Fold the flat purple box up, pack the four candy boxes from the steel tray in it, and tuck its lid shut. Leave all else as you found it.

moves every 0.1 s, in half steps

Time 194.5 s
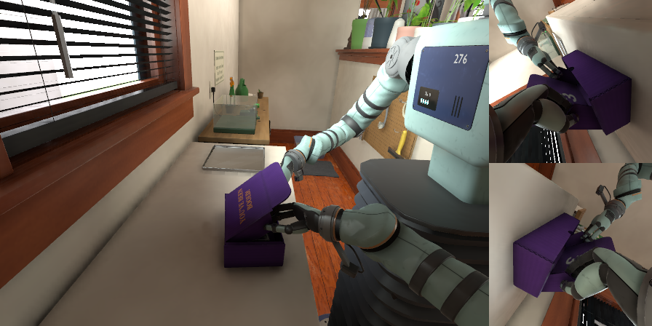C523 R513579406406534491506491401007t513532603i518551604m504552604e602557485 L515578361406533498506509401000t514462602i516452604m503453603e594561275

Rt501488502i500504501m500504501
Rt500492502i500503501
Rt499497501
hold
R504496501
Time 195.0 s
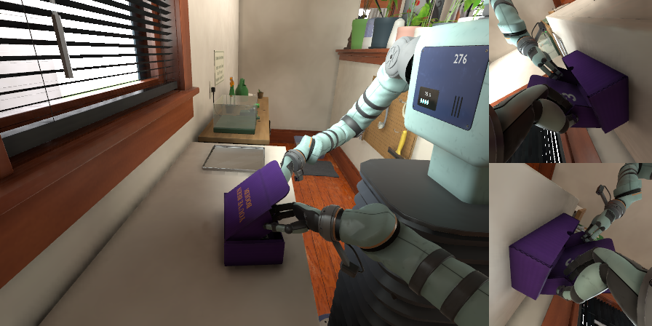C523 R513579406406534491506491401021t513522604i518556605m504556605e602557485 L515578361406533498506509401000t512461602i516452604m504451604e594561275

R518492503
R531486505
R542484508
R544484514499502498500t500498500i500503500m500503500
R526488530496510489500
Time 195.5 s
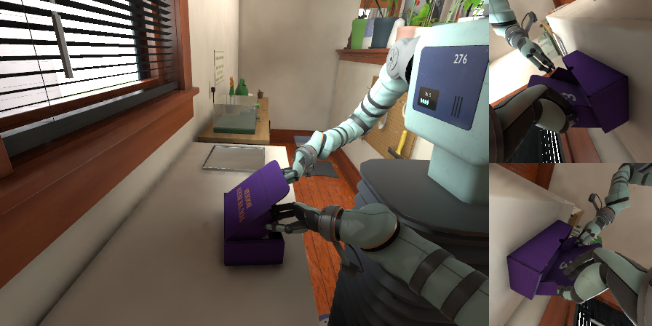C523 R522576409407536493504490401023t512522604i518557605m504557605e610556487 L515578361406533498506509401000t512461602i516452604m504451604e594561275

R501490546494518479500
R484484549492522473500t500496500i500503500m500503500
R474474544492522473500t500497500
R466464525492522473500t500495500i500504500m500505500e469504493
R461456508492524473500t500497500i500502500m500503500
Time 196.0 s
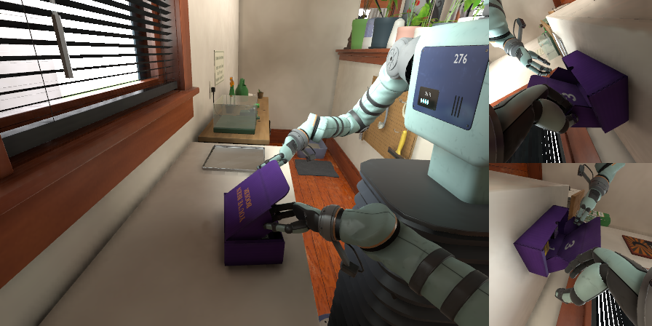C523 R515570419419558507481485403032t512517604i518562605m504562605e608553489 L515578361406533498506509401000t512461602i516452604m504451604e594561275

R459450496492524473500t500495500i500505500m500505500
R461448489492522473500t500498500i500502500m500502500
R468450478492522473500t500495500i500505500m500505500
R479454467492524473500t500498500i500502500m500502500 Lt503479488i500519489m500506498
R497464455492524473500t500494500i500506500m500505500
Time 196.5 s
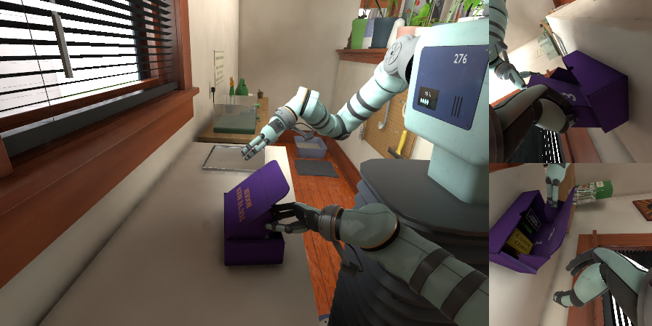C523 R508560415437576516459485410041t512513604i518566605m504567605e588557479 L515578361406533498506509401000t512461602i517452604m504451604e594561275

R511472448492524473500t501498500i500502500m500502500
R519480446491522471500t501494500i500506500m500506500
R522484447491522471500t500498500i500502500m500502500
R524486449492524473500t500494500i500506500m500506500
R524488449492524473500t500498500i500501500m500501500
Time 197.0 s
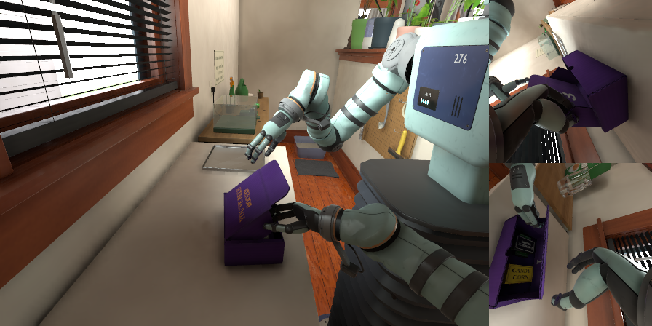C523 R514555399465592520435492424054t513507604i518573605m503573605e575561458 L515578361406533498506509401000t512462602i518453603m504451604e594561275

R524488449491522471500t500494500i499506500m500506500e469504418
R522490449492522473500t500498500i499502500m500502500e464490436
R520498450492522473500t500493500i500506500m500506500e460480458 Lt504478488i498518491
R518504450492522473500t500497500i500502500m500502500e460474472 L500498500500498500500
R515516452491524471500t500493500i500506500m500506500e464474484
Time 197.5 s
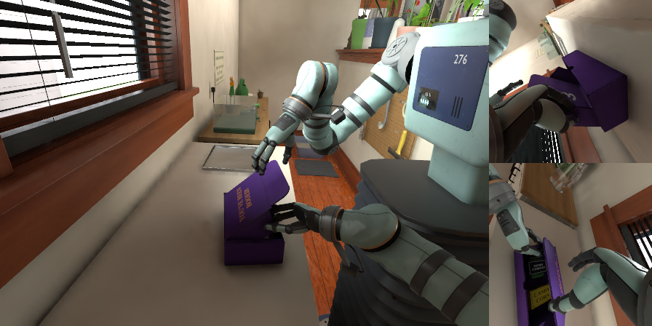C523 R520555384494598517421506439065t513500604i518578605m503578605e565558443 L515578360406533497506509401000t512462602i519453604m504451604e594561275

R511528455491524471500t500498500i500502500m500502500e467474493
R508534458489522472500t500494500i500506500m500506500e469474501
R504534465490522476500e474476504
R502520480493514485500e484486503 Lt505477487
R503504495496504495500e496496501
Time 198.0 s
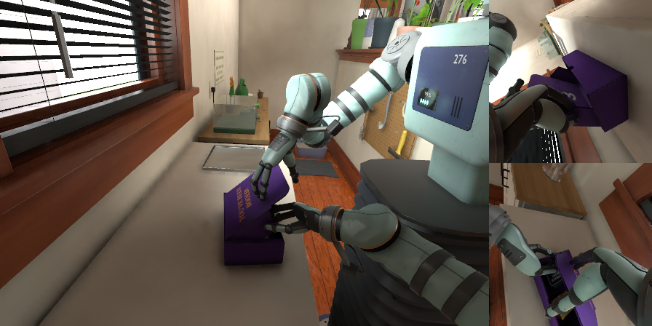C523 R522563375517598510414520453078t512494604i518585605m503584605e557552442 L515578360406533497506509401000t513462602i519453604m504451604e594561275

hold
hold
R495498504507498488500e474474504 Lt504482491i498514493m500505498
R485496507513498473500e451446504 Lt501494497i499505498m500502499
R482494510515498468500e451444496 Lt500501500i499499500m500499500
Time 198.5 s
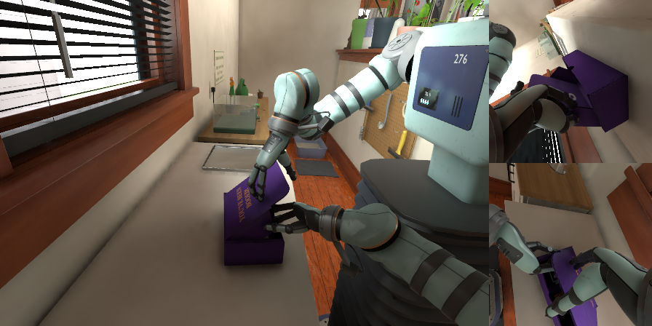C523 R521563376526595515417530454079t513494604i518585605m503584605e552546442 L515578360406533497506509401000t513463602i523454603m504451604e594561276

R484494509514498471500 L502500501t500501500i497498500m500498500
R491494505509500483500 L515494502t500501500i499498500m500498500
L532486501t501501500i500497500m500497500
L546482499t500507500i500494500m500495500
L548480492501500498500t500510501i499493501
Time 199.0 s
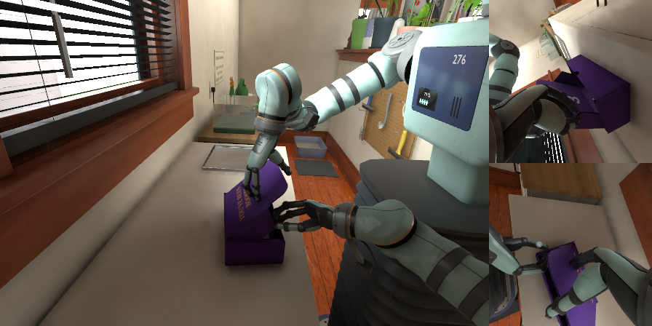C523 R518562377539589522422545456079t513494604i518585605m503584605e547540441 L522576360406534497506509401008t513468603i520448604m504446604e598561275

L529486470504500484500t500510502m499497501
Ri500499500 L505492448506500471500t500507502i498497501
L481492443507500467500t500504501
Ri500498500 L460492452508500466500
L446490468508500464500t500501500
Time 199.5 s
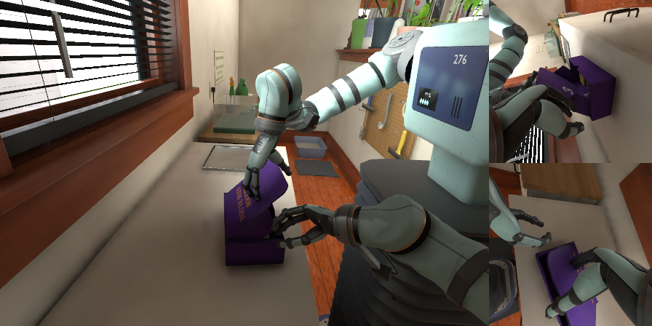C523 R518562377539589522422545456078t513494604i518584605m503584605e547540441 L519575348419558500509513401020t513477604i518444605m503444605e592547261

L438488481506500465500t500501500
L433490491506498465500
L432490496508498464500
L433490500508500464500
L433490506508500464500t500497500i500502500m500503500
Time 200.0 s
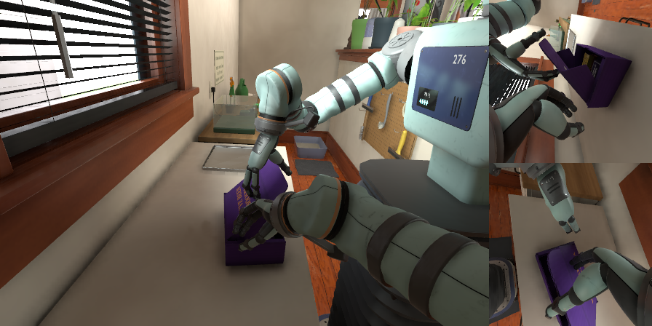C523 R518562377539589522422545456078t513494604i518584605m503584605e547540441 L501574346442582505515516402021t512477604i518444605m503444605e566529258

L437490521508500464500t500495500i500504500m500505500
L447492537508500464500m500505500
L459492552508500464500t500496500i500504500m500505500
L471494561508500464500t500496500i500504500m500505500
L480498565508500464500t500496500i500504500m500505500
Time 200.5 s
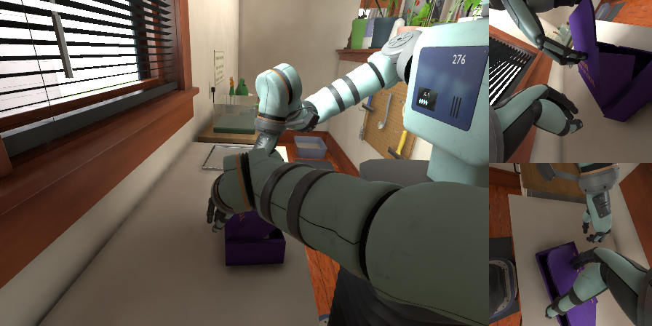C523 R518562377539589522422545456078t513494604i518584605m503584605e547540441 L489574358473596511520517404008t513471604i518449605m503451606e545516270

L483500566508498464500t500496500i500504500m500506500
L486508563508498464500t500496500i500504500m500506500
Ri501500501 L491520559507500469500t500496500i500504500
L498536549505500482500t500496500i500505500
L505544536t500496500i500505500
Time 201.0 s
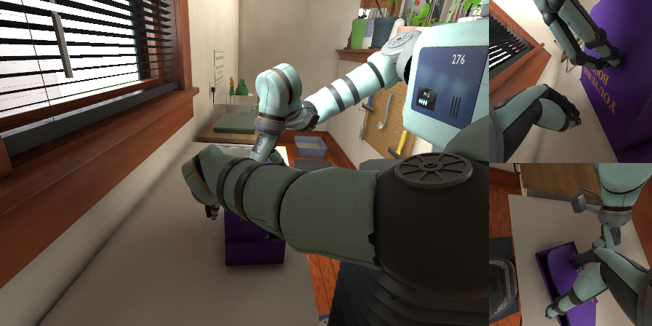C523 R518562377539589522422545456079t513494604i518585606m503584605e547540441 L486580373498599517525517405000t513466605i518455605m503458606e536522287

L506528519t500496499i500502499m500502499
Ri500499500 L506508505t501486494i499509496m500505497
L504500499500500500500t502483493i499511495m501506497
Lt501492497i499505498m500503499
Ri500499500 L502496501t501498500i499502500m501500500
Lt500499500i499501500m500500499
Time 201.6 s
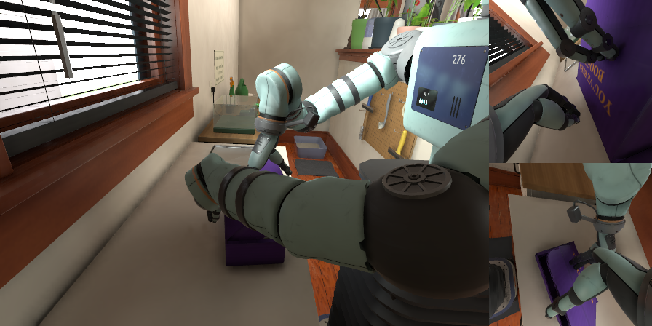C523 R518562377539589522422545456078t513494604i518585605m503584605e547540441 L487583374498599517525517405000t513463604i518456606m504459605e536524290

Lt500498499i500502499m500500499
L502496501
R505498503 L503496503m500501500
hold
L502496501
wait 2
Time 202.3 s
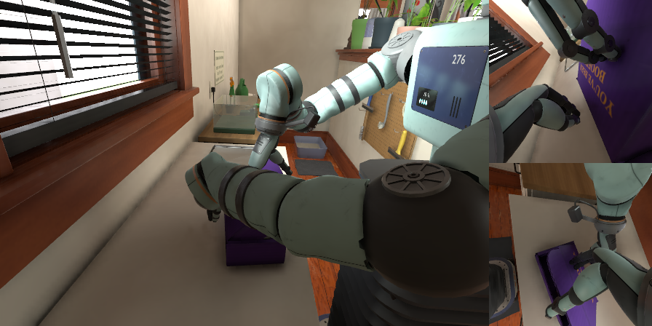C523 R519562377539589522422545456079t513494604i518585605m503584605e547540441 L487583375498599517525517405000t512463604i518456605m504459605e536524290

R500498500501498498500i499498500 L510510499
R496500501503496495500e491486499 L518522499
R494502502 L519518500
R494506502e497494503 L515506502
R505512503495500510500 L511500501
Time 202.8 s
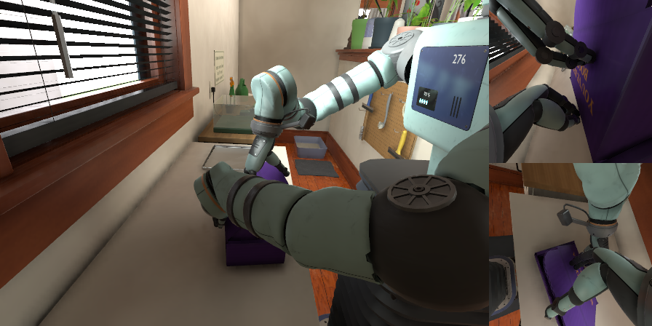C523 R517564377540589523424546455079t513492604i517583605m503584605e545538442 L490587374498599517525517405000t512463604i518456605m504459605e537526289

R516518504488500522500i501501501
R520524504483500528500t499503501
R518524505483500528500t499505501
R514516504485500526500 Lt501497499i499503499
R509510503487500521500t498512503i500494501m500496500
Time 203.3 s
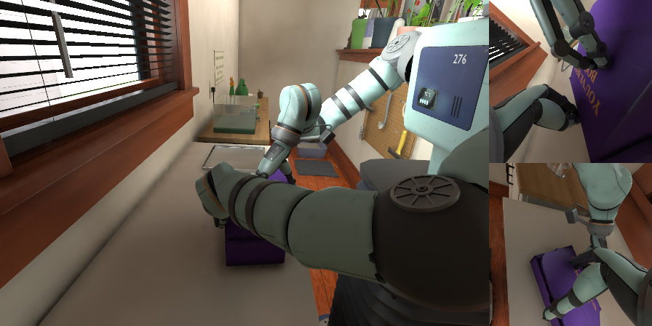C523 R521569377518598510416520450081t514490603i518584606m503584605e556550448 L491587374498599517525517405000t513463604i518456605m504459605e537526289

R507510504487500521500t499525504i499486502m500491500
R507510502487500521500t498504501i500502499m500501500
R505508503487500521500t497503501 Lt500497499i500502499
R503510503488498522500i501510498 Lt502485493i499511495m500505497
R503510503487498525500t496504501i500504499 Lt504473485i498519490m501509494
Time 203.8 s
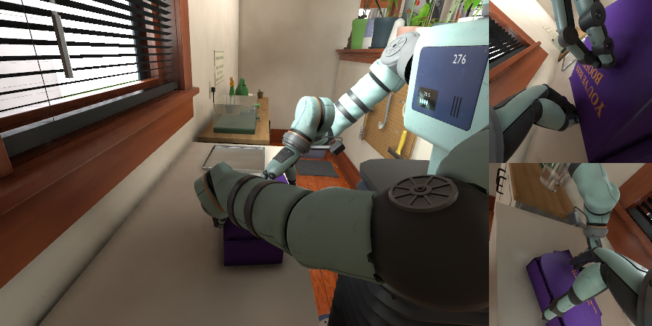C523 R522572377499600499414498449081t515489603i518586605m503584605e565556454 L490587374498599517525517405000t512462603i517456605m503460604e537526289

R502512506486500523500t497503501i500499500m500499500 Lt505467480i498523487m501511493
R497512505486500523500t497510502i500493501m500497500 Lt506470481
R495510506486500523500t497511503 Lt506474483m502508495
R493510504488500522500
R491512505488500522500 Lm501509495
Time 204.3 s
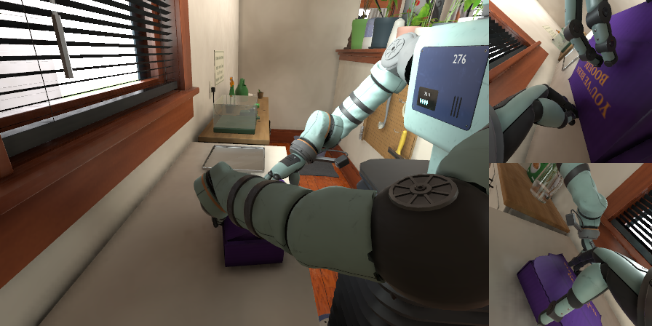C523 R521575377479597487416476451081t518483601i518579606m503582605e573560461 L490587374498599517526517405000t512455601i518458604m503461603e537526289

R485514505485500526500
R476516505483498528500 Lt504482489i498517491m501507496
R472516504488498522500 Lt502489493i499511495m500504498
R474512504 Lt501497497i500506498m500501500
R482506501503500497500t497512503i500497500m500497500 Lt500505500i500500501m501499501
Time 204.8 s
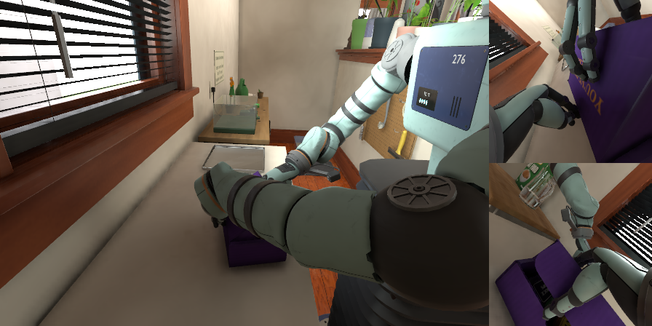C523 R515578378465591479421460454077t515492604i518580606m503582605e579561466 L490587374498599517525517405000t512455600i520460604m503461604e537526289

R492504500507500489500t498508502i500495500 Lt499508502i500497502m501498501
R496506501507498488500t499506502
R498510501507498489500 Lt499506501m500498501
R498512501510500484500i500492501 Li501498501
R498514499513500479500 Lt498505501
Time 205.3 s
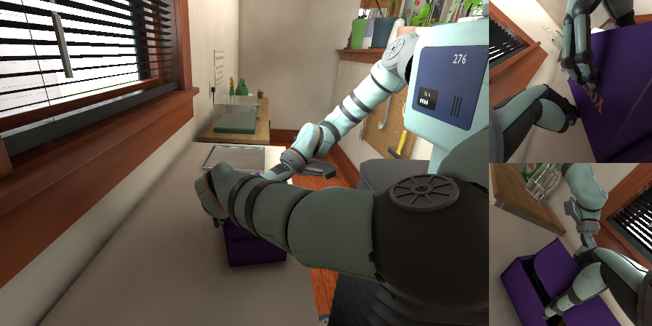C523 R515580378475595484418470451077t516492604i518582605m503580605e574559464 L490587374498599517525517405000t512458600i519459605m504461604e537526289

R499514498514500477500 Lt498505501
R502514499513500479500 Lt497505501i501497501
R502506499509500487500
R502504501t497509502i500497501m500498500 Lt497505501i501496501
Li502496501m499497502
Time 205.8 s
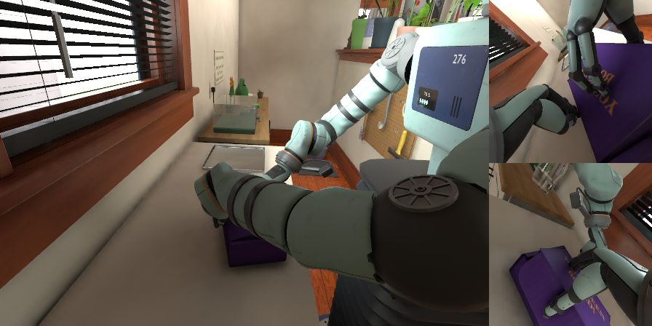C523 R515582378487599492415485450073t516493604i518578606m503579605e570557460 L490587374498599517525517405000t512459599i520458605m504462604e537526289

Lt497506501
hold
R505500503499500502500 Lt496506501
R509498503496500507500 Lt496505501i502495501
R512496505495500510500
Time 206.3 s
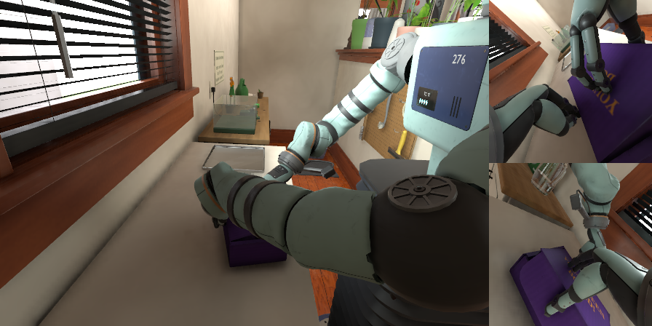C523 R516582378484598490415481450070t514495605i518577606m503577605e571558461 L490587374498599517525517405000t512460598i520459605m503463604e537526289

R511494503495500510500i500497500 Lt496505501
R504490501499500502500
R496486499503500495500
R491482499506500492500 Lt496505501
R491480497507500489500
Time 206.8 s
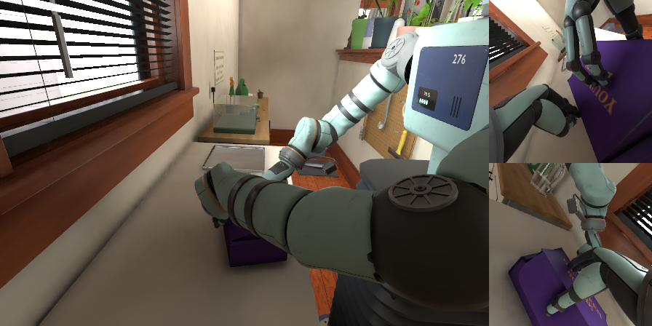C523 R516580378485598490415482450068t514496605i518575606m503577605e571558461 L490587374498599517525517405000t512460598i520459605m503463604e537526289

R489478497505500490500
R489478499505500494500 Lt496505501
R489480499
R487482498
R487488498
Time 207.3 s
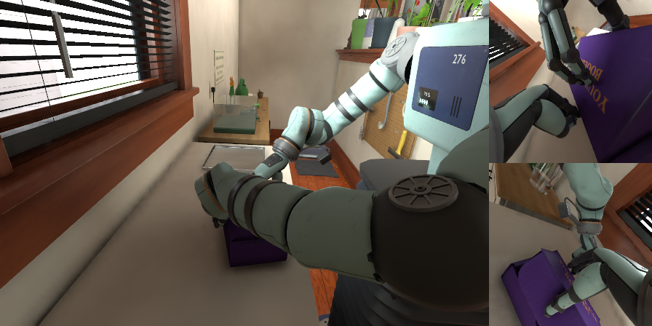C523 R513575378490599494414488450070t515494605i518575606m503577605e566555458 L490587374498599517525517405000t512461598i520459605m503463604e537526289

R487496500 Lm500497501
hold
R496498501
hold
hold
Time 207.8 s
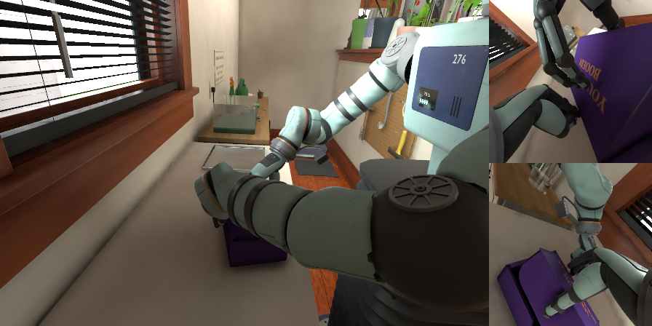C523 R512575378490599494414488450070t515493605i518575606m503577605e565555458 L490587374498599517525517405000t512461598i520459605m503462603e537526289

hold
hold
hold
hold
hold
hold
hold
hold
hold
Li502495501
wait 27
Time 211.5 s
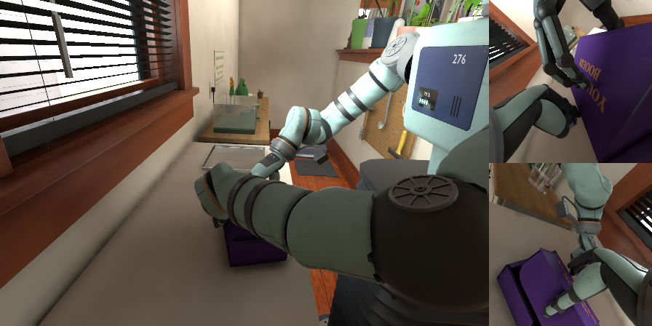C523 R512575378490599494414488450070t515494605i518575606m503577605e565555458 L490587374498599517525517405000t512461598i521458605m503462603e537526289

hold
Li502495501
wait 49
Li501495501
hold
hold
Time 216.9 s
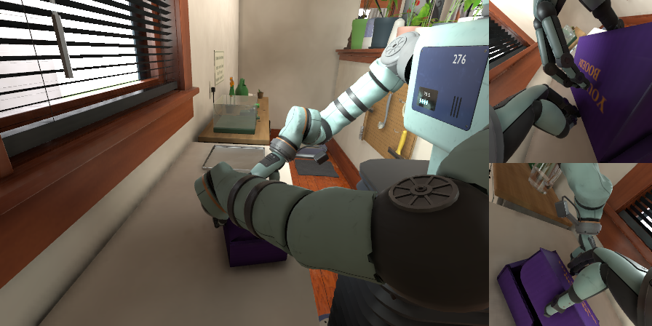C523 R512575378490599494414488450069t515494605i518575606m503577605e565555458 L490587374498599517525517405000t512461598i520458606m503462603e537526289

hold
hold
Li502495501
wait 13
R494500502500500500500
R492502500501498498500
R492506500501498498500
R494506502501500498500t498509502i500499500m500499500
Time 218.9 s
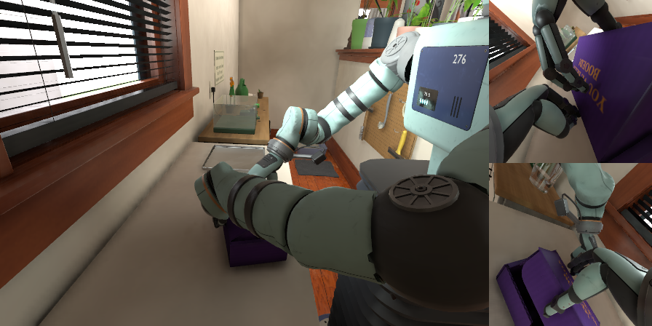C523 R511576377492600495415490449071t516493604i518575606m503577605e564554457 L490587374498599517525517405000t512461598i520458606m503462603e537526289

R496504501t497511502
Rt497513502i500498500
Rt497515502i500498500m500499500
Rt497515502i500497500m500498500
Rt497515502i500497500
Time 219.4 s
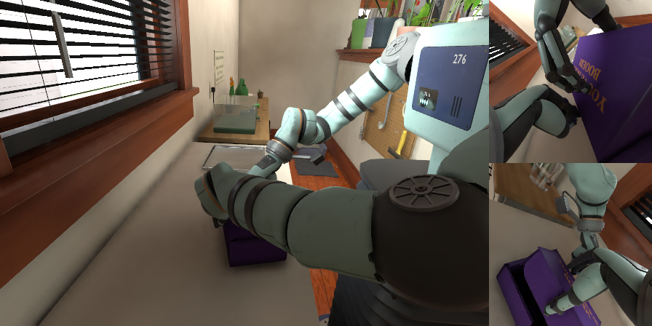C523 R510576378493600495414491449066t516495605i518572606m503576605e563554457 L490587374498599517525517405000t512461598i520458606m503462603e537526289

Rt498516502i500497500m500498500
Rt498516502i500497500
Rt498517502i500497500
Rt498518502i500497500m500499500
Rt498518501m500498500
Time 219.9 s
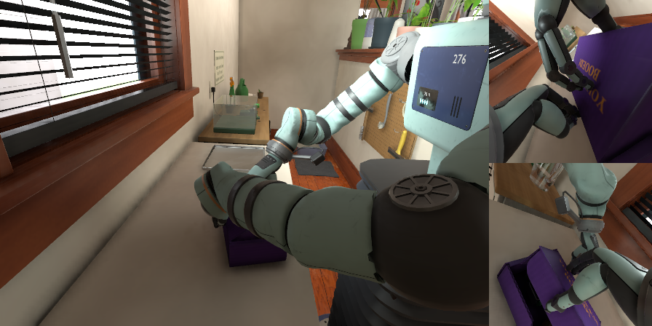C523 R511576378493600495414491449061t516498605i518568606m503574605e563554457 L490587374498599517526517405000t512461598i520458606m503462603e537526289

Rt498519501i500498500
Rt498519501i500497500m500498500
Rt499523497i500491498m500492499
Rt499521497i500490498
Rt499521496i500488498m500493499
